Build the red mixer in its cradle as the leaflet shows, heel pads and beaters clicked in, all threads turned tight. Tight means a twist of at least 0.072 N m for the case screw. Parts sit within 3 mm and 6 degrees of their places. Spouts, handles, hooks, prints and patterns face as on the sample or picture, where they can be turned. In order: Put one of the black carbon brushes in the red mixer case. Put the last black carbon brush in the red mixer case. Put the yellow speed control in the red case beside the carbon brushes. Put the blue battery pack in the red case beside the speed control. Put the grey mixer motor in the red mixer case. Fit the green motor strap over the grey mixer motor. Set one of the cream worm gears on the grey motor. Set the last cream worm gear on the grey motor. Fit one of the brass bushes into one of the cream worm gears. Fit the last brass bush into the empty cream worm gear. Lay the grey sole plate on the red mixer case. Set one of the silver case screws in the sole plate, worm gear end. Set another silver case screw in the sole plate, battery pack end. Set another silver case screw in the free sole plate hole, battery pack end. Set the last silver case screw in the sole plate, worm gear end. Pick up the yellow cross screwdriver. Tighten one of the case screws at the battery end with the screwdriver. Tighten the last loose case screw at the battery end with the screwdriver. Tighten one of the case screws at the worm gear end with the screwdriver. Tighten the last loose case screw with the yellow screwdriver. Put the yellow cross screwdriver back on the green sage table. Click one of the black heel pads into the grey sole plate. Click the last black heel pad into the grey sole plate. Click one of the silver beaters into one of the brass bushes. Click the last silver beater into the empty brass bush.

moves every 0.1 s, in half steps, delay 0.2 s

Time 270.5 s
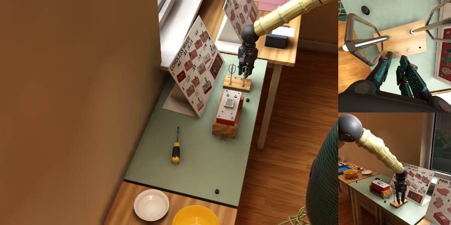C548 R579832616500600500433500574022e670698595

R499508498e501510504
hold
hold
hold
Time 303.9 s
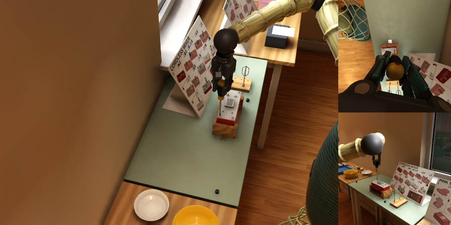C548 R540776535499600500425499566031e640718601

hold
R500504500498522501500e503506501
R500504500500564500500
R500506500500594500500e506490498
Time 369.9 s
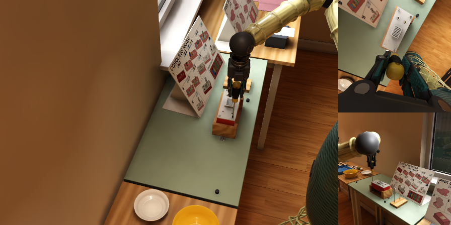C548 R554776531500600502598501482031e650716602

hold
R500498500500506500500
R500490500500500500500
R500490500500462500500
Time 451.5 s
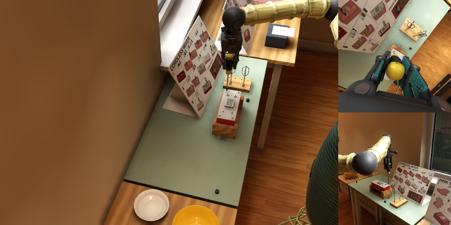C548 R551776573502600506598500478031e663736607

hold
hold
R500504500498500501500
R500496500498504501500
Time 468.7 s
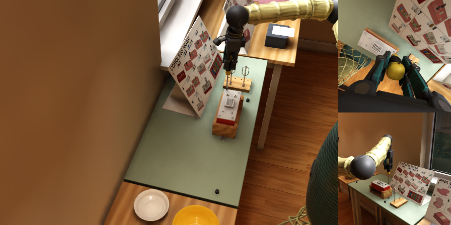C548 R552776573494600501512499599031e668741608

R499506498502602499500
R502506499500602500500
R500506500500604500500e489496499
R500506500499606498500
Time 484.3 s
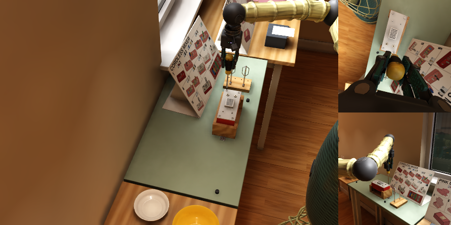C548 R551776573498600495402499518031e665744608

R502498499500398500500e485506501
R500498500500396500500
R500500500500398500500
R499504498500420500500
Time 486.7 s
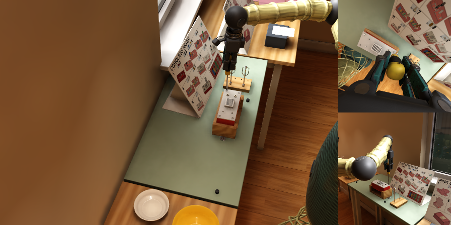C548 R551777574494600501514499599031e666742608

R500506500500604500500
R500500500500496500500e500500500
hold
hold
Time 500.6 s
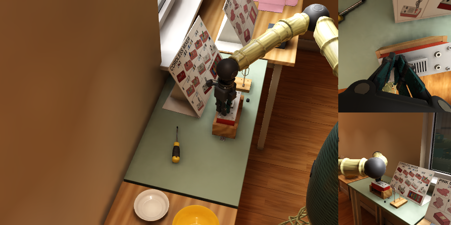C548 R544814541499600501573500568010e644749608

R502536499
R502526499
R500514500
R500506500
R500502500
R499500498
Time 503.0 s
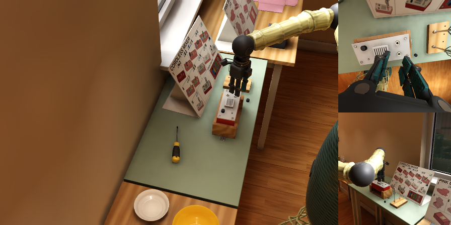C548 R563803562499600500568501573035e674749608

R555558558499492498500
R544576544500492500500
R528584529
R513582513502498499500
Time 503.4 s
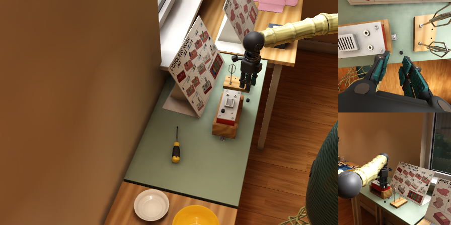C548 R576812576500600499564501577035e693755606

R503568501
R499550498
R499530498
R499512498
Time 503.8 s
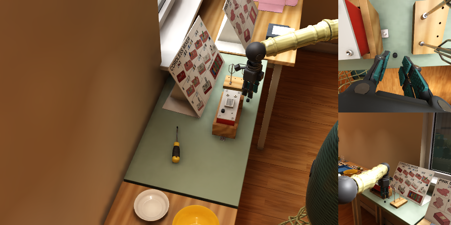C548 R580829581500600500562500578035e697758605

hold
hold
R498512501500500500491
R497524503
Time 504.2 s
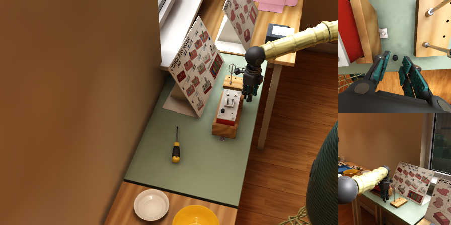C548 R580833581500600500562500578035e696758605

R496528501
R498526501
R501522497
R501516497
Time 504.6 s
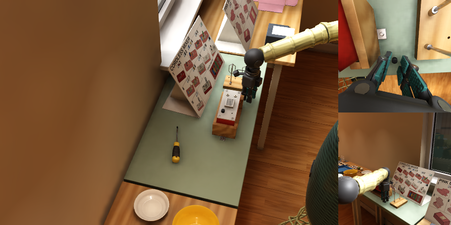C548 R579838581500600500562500578026e695759605

hold
hold
R500498500500500500475
hold
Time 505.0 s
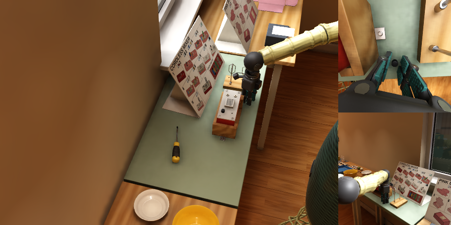C548 R579841581500600500562500578026e694759605

hold
R499500498
R499496498
R499478498
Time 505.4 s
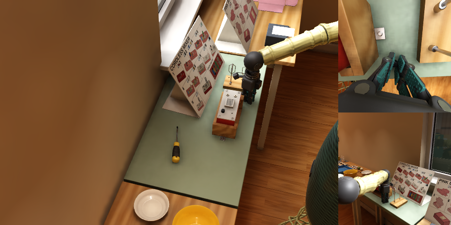C548 R579840581500600500562500578011e694759605

R501456496500498500500
R501432485500490500500
R503418472500480500500
R501414453500474500500
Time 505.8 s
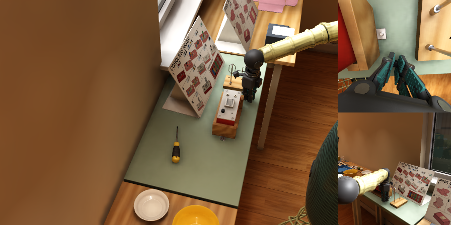C548 R580834581500600500561500579011e696758605

R498418435499470498500e483490506
R489426422499470498500e463490510
R479438412499470498500
R465452406499470498500
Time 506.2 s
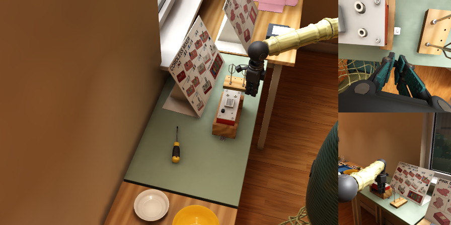C548 R580818572499600500547500588011e695756605

R450464407498470501500
R434478414498470501500
R424490424498470501500e376480507
R419504438500472500500
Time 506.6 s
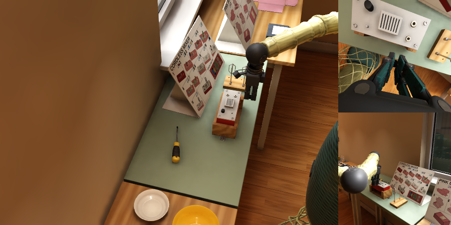C548 R573807553500600501526499597011e680751608

R424516455500476500500
R449526473498486501500
R473530490
R491520499
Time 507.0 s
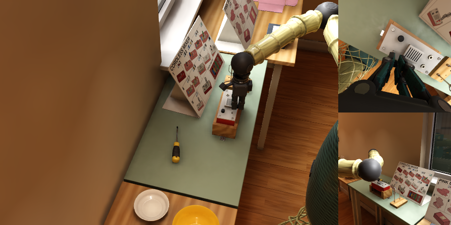C548 R557808540501600501506499600011e654747609

R498508501501500502500
R499500498
hold
hold
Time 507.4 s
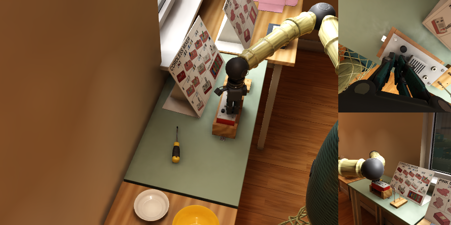C548 R554812538500600500504500600011e650748608

hold
R500502500
R503506501
R503510501
R500512500
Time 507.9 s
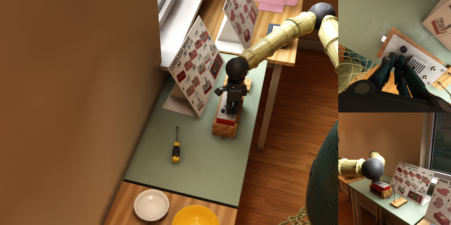C548 R554812538500600500504500600011e650748608

R500514500
R500514500
R500500500
hold
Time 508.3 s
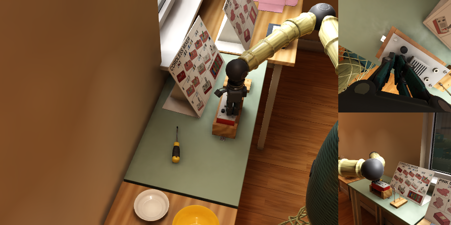C548 R554814538500600500504500600011e651748608

hold
hold
hold
hold
R502510499
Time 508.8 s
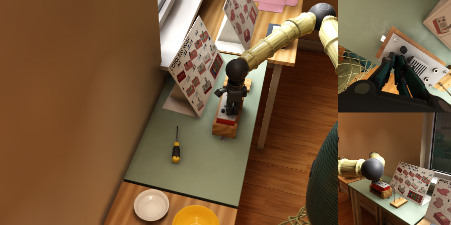C548 R554814538500600500504500600011e651748608

R502518499
R502526499
R502532499
R503534501
R503538501
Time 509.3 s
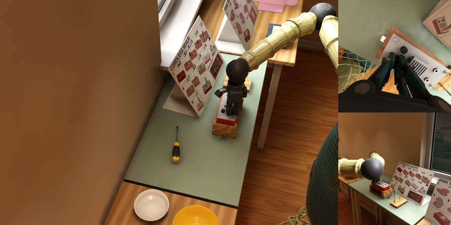C548 R554814538499600501504500600011e651748608

hold
R503536501
R503526501
R503514501
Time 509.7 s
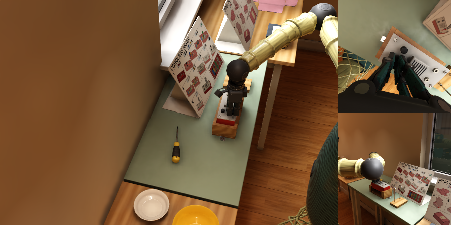C548 R554814538499600501504499600011e651748608

R503506501
R502502499
R502500499
hold
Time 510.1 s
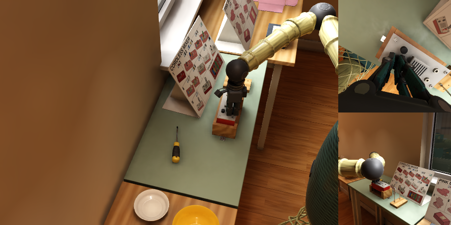C548 R554814538499600500504500600011e651748608

hold
R500502500
R500504500500500500510
R500504500500500500505
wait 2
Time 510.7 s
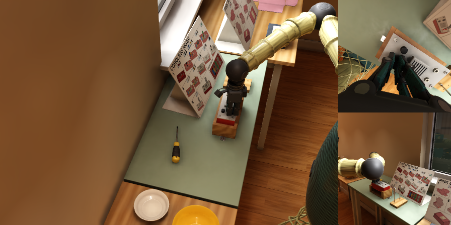C548 R554814538499600500504500600017e651748608

R499498498
R499482498e500500500
R501462502e506492500
R508448523500502500500e525488500
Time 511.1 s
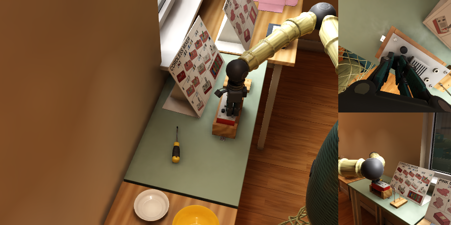C548 R554814538500600500504500600016e651748608

R515446546500506500540e547490501
R522454573500510500500e566496501
R528468592500512500500e580504501
R531478601500512500500e582512498
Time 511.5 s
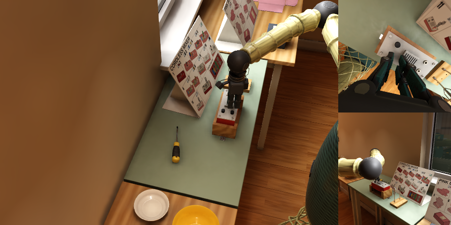C548 R555805543499600500506500600019e656746609

R532484603500512500500e577514496
R531490601501512497500e566516495
R531492601501512497500
R530494604502512499500
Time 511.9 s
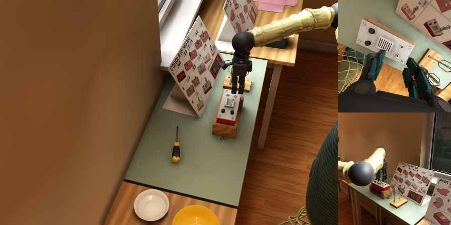C548 R562799565499600499515501599056e674748608

R532494603502514499500
R529498594502512499500
R523498583502510499500
R519500565502508499500
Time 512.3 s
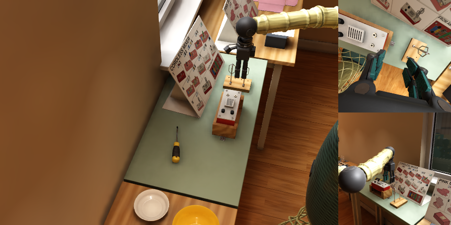C548 R569798587500600499524501597056e686750607

R514500544502506499500
R507500521
hold
hold
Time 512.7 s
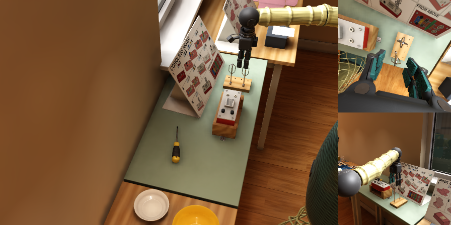C548 R573798602500600499530501595056e692752606

R499498498
R500500500500500500489
R498514501
R497530499503502501500
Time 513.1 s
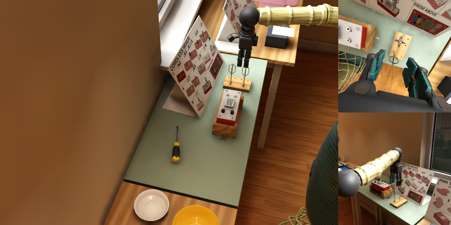C548 R573798603500600500530500595056e692752606

R497542499
R500548500
R501546497
R499538498
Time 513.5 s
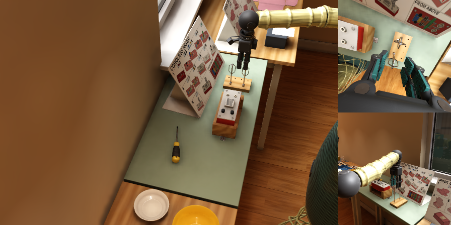C548 R573803603500600501531499595045e693753606

R499528498
R499520498
hold
hold
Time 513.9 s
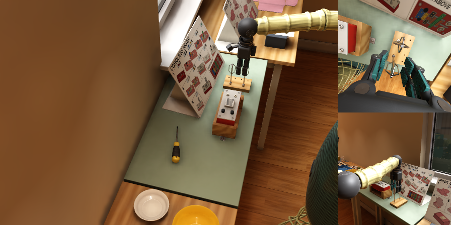C548 R573813603500600501531499595045e693754606

R499498498500500500474
hold
hold
hold
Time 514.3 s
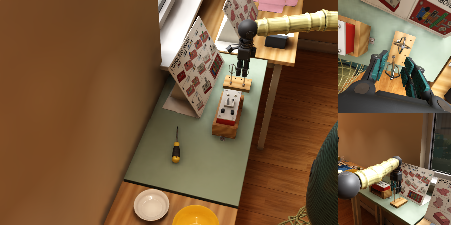C548 R573813603500600501531499595045e693754606

R499496498
R499482498
R499466498
R499450496
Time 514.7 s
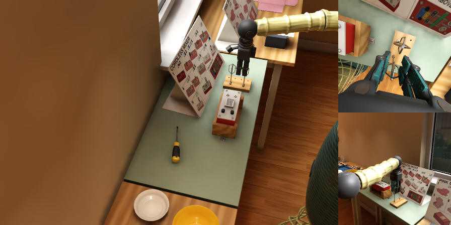C548 R573813603500600501531499595031e693754606

R496438493e492496503
R488424483
R478416471499498498500
R467416456
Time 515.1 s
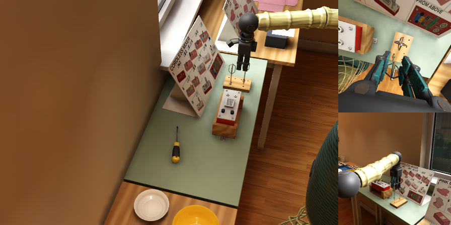C548 R572801602499600501531499595031e691752606

R458426442
R450440432
R446454425e433474507
R442470420e426476505
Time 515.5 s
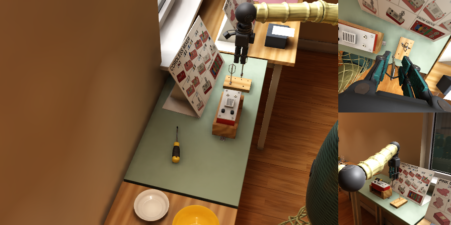C548 R565785592500600501530499595031e680746607

R441486418498498501500e427476503
R445500423e433480501
R455514435e443488500
R472526461e466500501
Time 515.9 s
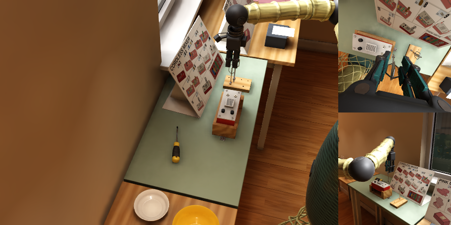C548 R554779577500600501530499596031e668742608

R488530483e485508501
R498520494
R499508498
hold
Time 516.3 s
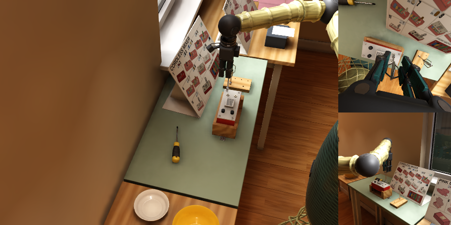C548 R548784568500600500529500596031e660741608

hold
hold
R504502499
R508504497
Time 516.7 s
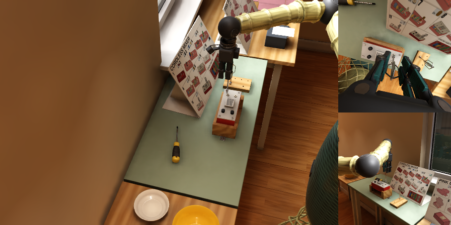C548 R547785568500600500529500596031e660741608

R507506496
R503508497
R502510499
R500512500
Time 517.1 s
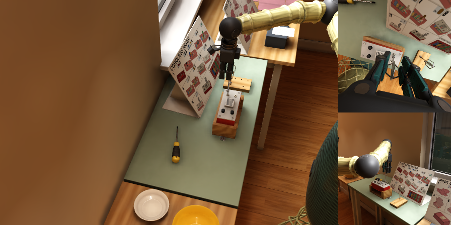C548 R549786567500600500529500596031e661742608

R500510500
R499510498
R499510498
R499510498
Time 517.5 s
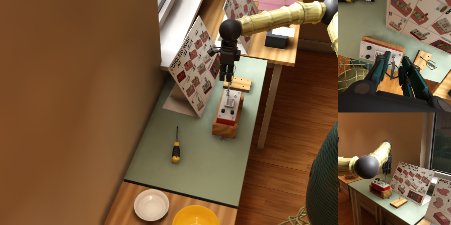C548 R549789568500600500529500596031e661742608

R499508498
R499498498
hold
R500500500
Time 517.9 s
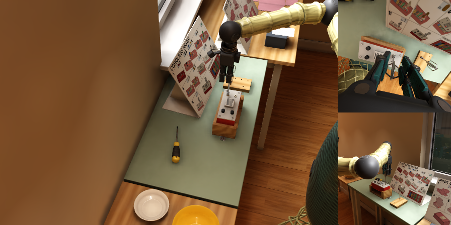C548 R549790568500600500529500596031e661743608

hold
hold
hold
R499502498
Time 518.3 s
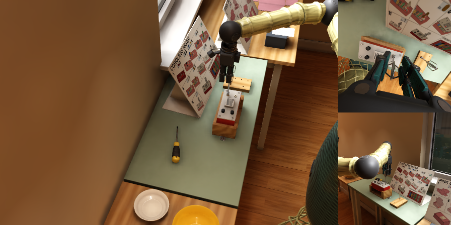C548 R549790568500600500529500596031e661743608

R501506497502500499510
R501506497502500499508
hold
hold
R499494498
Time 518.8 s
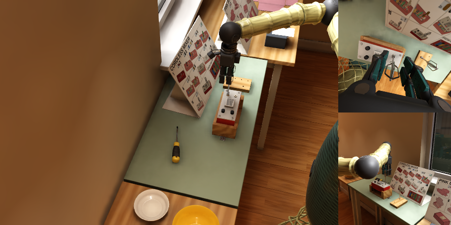C548 R549791568500600501529499596040e661743608

R499478498
R499458498
R499446498
R499448498
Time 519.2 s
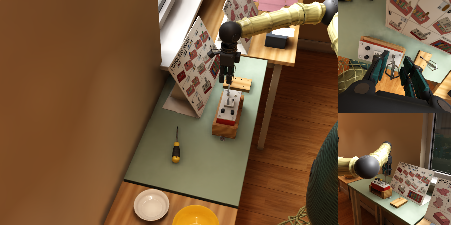C548 R549789568500600501529499596039e661742608

R497466499
hold
R500500500
R502500499500500500461
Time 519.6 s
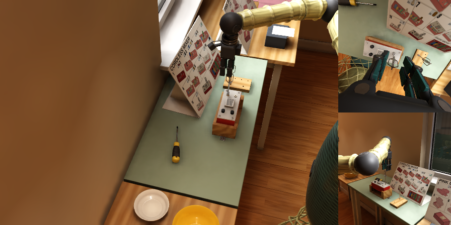C548 R549780567500600501529499596039e660738608

hold
R499496498
hold
hold
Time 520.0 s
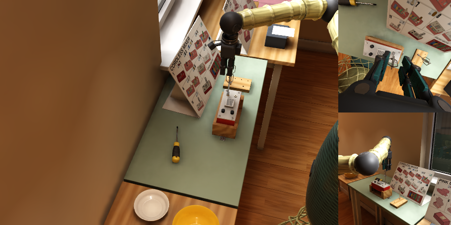C548 R549780568500600501529499596011e660738608

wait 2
R499500498
R499502498
R499508498
R499514498
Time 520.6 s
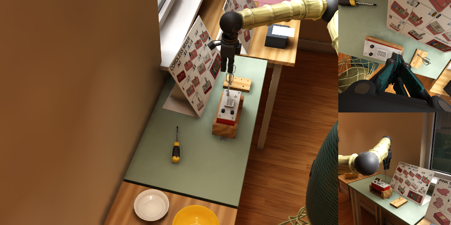C548 R549780568500600501529499596000e660738608

R500518500e501514502
R500524500
R500532500
R501538502
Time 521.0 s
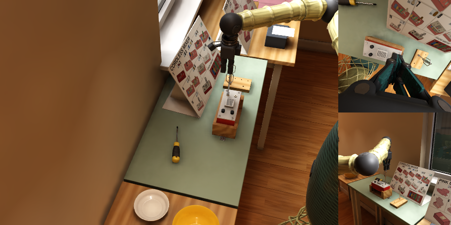C548 R549781567500600501529499596000e660739608

R501538502
R499534503
R499516503
R499498503
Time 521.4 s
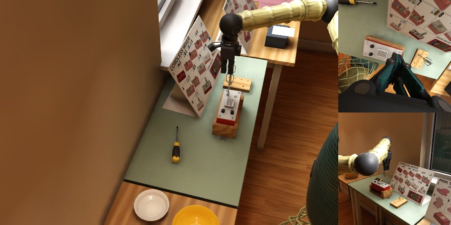C548 R549781567501600501529499596000e660739608

R501494502
hold
hold
hold
